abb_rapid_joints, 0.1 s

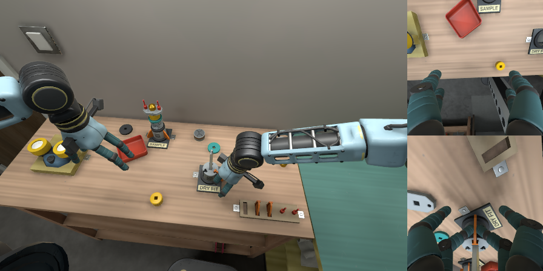R joints 88 23 -118 106 74 -52 -65, 404 -14 897, 9 18 -98, -89 45 0, 81, tips 18 -49 131, 19 49 131, -19 7 127, -19 -8 128. L joints 104 88 -103 134 91 -90 136, 340 311 1059, 0 0 -100, 0 -100 0, 112, tips 19 66 131, 19 -66 131, -19 -66 131, -19 66 131. Torso joints 790. Base. Camera 127 13 1482, 60 9 -79, 15 -99 0
T_ROB_R: MoveAbsJ [88.1,23.1,-118.0,105.5,74.0,-52.1,-64.7], vmax, fine, tool0;
T_ROB_R: g_MoveTo 81.2;
T_ROB_R: Set_thumb [18.4,-48.8,131.0];
T_ROB_R: Set_index [18.6,48.6,131.0];
T_ROB_R: Set_middle [-18.6,7.5,127.5];
T_ROB_R: Set_ring [-18.6,-7.7,128.0];
T_ROB_L: MoveAbsJ [103.7,88.3,-103.3,134.4,90.6,-90.0,136.1], vmax, fine, tool0;
T_ROB_L: g_MoveTo 111.7;
T_ROB_L: Set_thumb [18.6,66.1,131.0];
T_ROB_L: Set_index [18.6,-66.1,131.0];
T_ROB_L: Set_middle [-18.6,-66.1,131.0];
T_ROB_L: Set_ring [-18.6,66.1,131.0];
Set_torso [789.7];
Set_base [0.0,0.0,0.0];

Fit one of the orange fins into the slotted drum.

T_ROB_R: MoveAbsJ [87.3,22.8,-118.4,104.9,73.1,-51.5,-64.5], vmax, fine, tool0;
T_ROB_R: Set_thumb [18.5,-49.0,131.0];
T_ROB_R: Set_index [18.6,47.9,131.2];
T_ROB_R: Set_middle [-18.6,-7.9,119.0];
T_ROB_R: Set_ring [-18.6,8.0,119.4];
Set_base [-0.1,0.0,0.0];
